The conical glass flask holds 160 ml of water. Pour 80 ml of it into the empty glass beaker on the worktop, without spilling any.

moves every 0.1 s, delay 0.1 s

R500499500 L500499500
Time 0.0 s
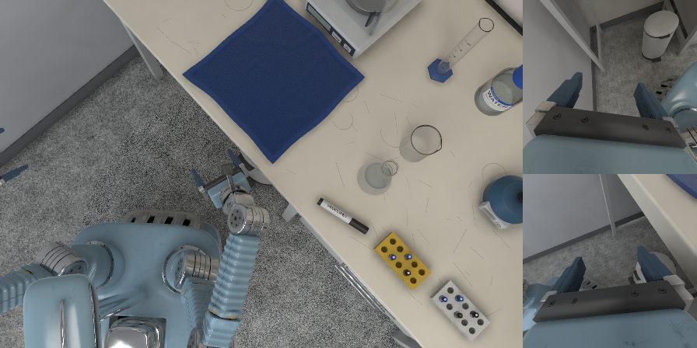C581 R470799306457561567585503552094e474784192 L344792311545567559546540420094e311790205

R498498495
R494496487501501500500
R490492478501503500500
R487489470501505500500
R492486467501509500500
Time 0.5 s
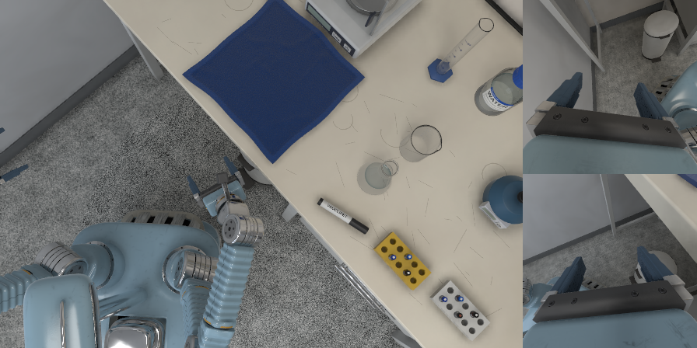C581 R467797299459560568587503549094e471786188 L344792311545567559546540420094e311789206

R501484468502513500500
R512483474502516500500
R521483482502516500500
R527486490501515499500
R529488495501514499500
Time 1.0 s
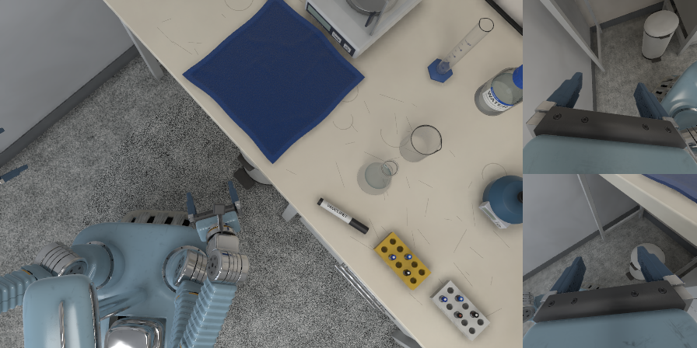C581 R473789286480558579597501524094e455793176 L344792311545567559546540420094e311789205

R526491497501512499500
R522492499501510500500
R515495500500506500500e498498503
Re501499501
hold
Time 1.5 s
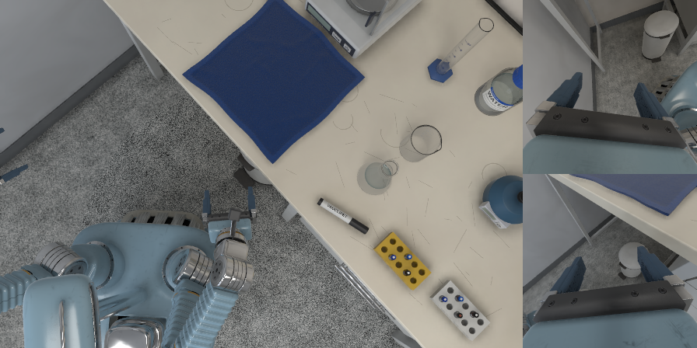C581 R482786285492557581599500510094e451791178 L344792311545567559546540420094e311790205

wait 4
R501498500
hold
hold
R500499500
R500496500 L501496500
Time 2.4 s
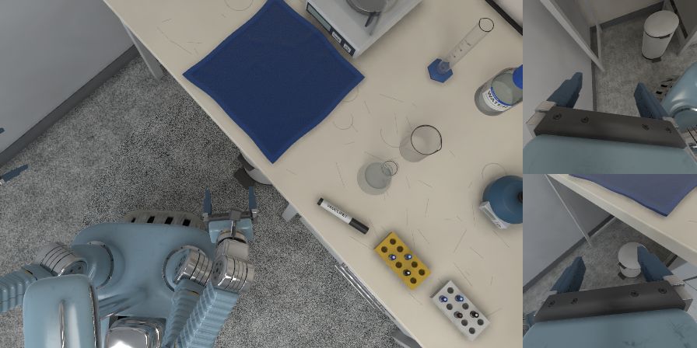C581 R482786285492557581599500510094e452791178 L344792311545567559546540420094e311789205

R500490500e500492499 L500490500e500491500
R500482500e500483499 L500482500e500482499
R500475500e500477500 L500475500e500476500
R501472500e500476502 L501471500e501476502
R501473500e500477501 L501472500e501477502
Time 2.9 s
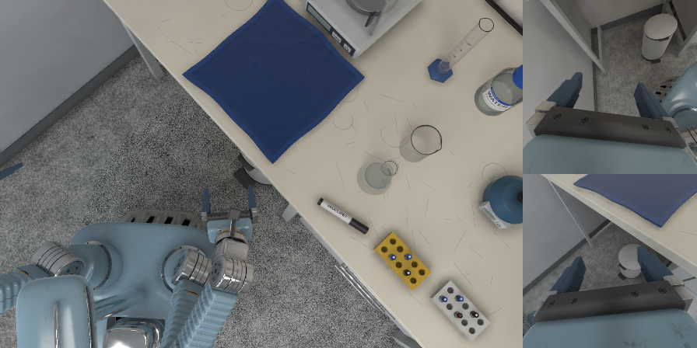C581 R482776285492557582599500510094e452783179 L344783311545567559546540420094e311781206

R500476500e500478500 L501476500e500478500
R500479500e500479499 L500479500e500479499
R500479500e499479499 L500479500e500479499
R501483500e499481497 L500482500e499480498
R500490500e499487497 L500490500e498487498
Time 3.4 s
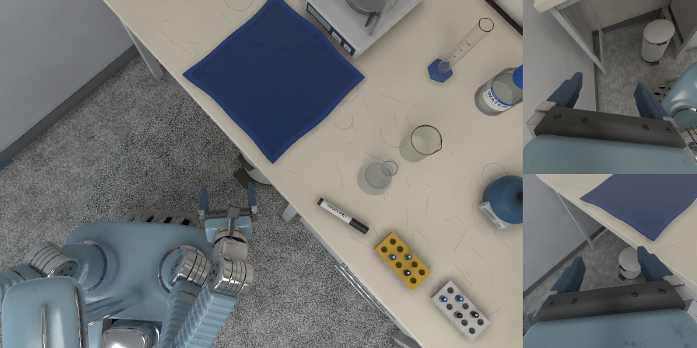C581 R482766285492557581599500510094e452774179 L344773311545567559546540420094e311772206

Re500495498
hold
hold
hold
hold
R511496502500504500500
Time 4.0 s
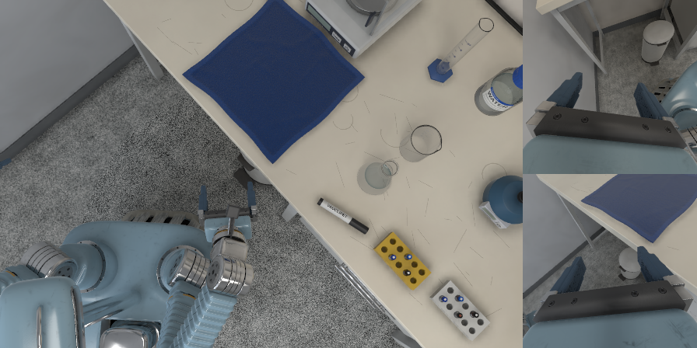C581 R482765285492557581599500510094e452770178 L344771311545567559546540420094e311769206

R523493503500508500500
R535490504500512500500
R543488505500515500500
R549487505500518499500
R552486504500519499500
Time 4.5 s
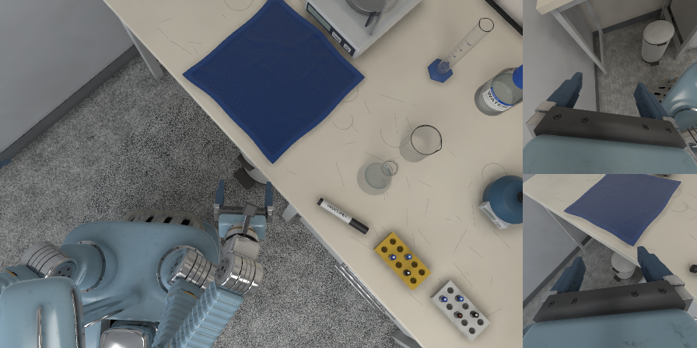C581 R495761287504557582600500495094e450766184 L344771311545567559546540420094e311769205

R556485502500519499500e504485525
R556485501501519500500
R556485500501519500500
R556486500501519499500
R556488501502519498500
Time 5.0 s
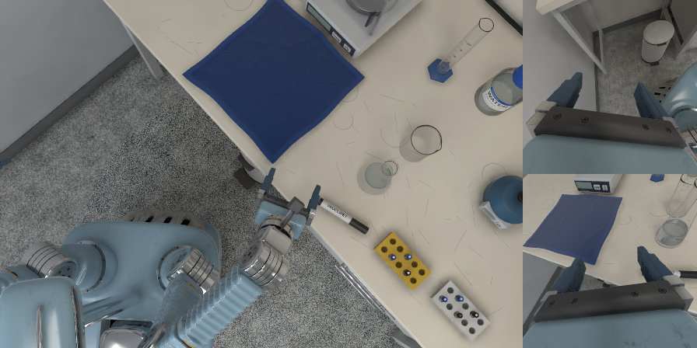C581 R526754289533557575591500460094e453757201 L344771311545567559546540420094e311769205

R556490501502518498500
R552492502502516498500e512490532
R548495503502515498500e512492531
R538498504502512498500e511495523
R527499504502508499500
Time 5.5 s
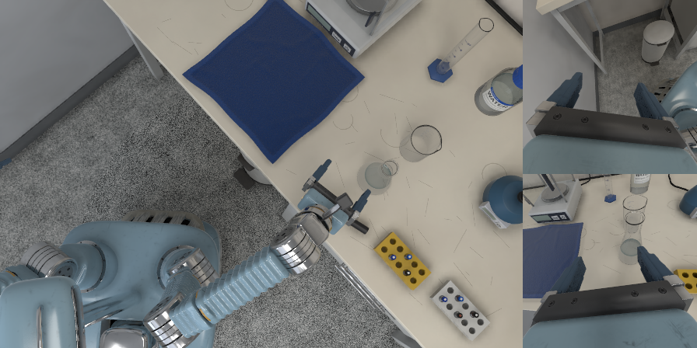C581 R552750290555554564576499435094e459752216 L344771311545567559546540420094e311769205

R515499502502504499500
hold
hold
hold
hold
